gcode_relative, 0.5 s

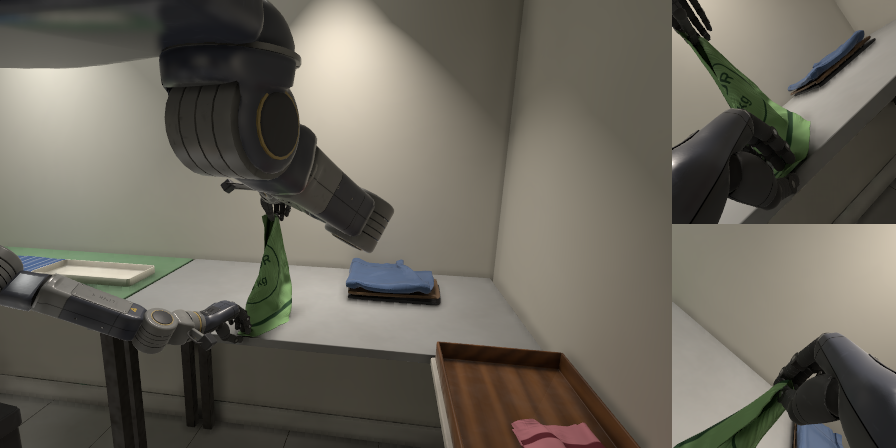R 698 29 1053, 45 15 -88, 83 29 47, 0, tips 15 51 119, 19 58 126, 3 55 124, -12 51 122, -27 52 109. L 511 30 795, 57 -18 -80, -76 24 -60, 10, tips 15 -34 124, 21 -59 125, 4 -59 125, -13 -58 122, -28 -60 109. Base. Camera -263 -401 1259, 95 24 -21, 25 -97 2

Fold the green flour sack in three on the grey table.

T2 G91 G1 X1.1 Y0.9 Z2.7 A0.0 B0.0 C0.0 S0.0
T2 M100 (thumb) 0.0 -6.1 0.1
T2 M100 (index) 0.1 7.1 0.2
T2 M100 (middle) 0.0 8.2 0.1
T2 M100 (ring) -0.1 8.7 0.2
T2 M100 (little) -0.1 9.8 0.1
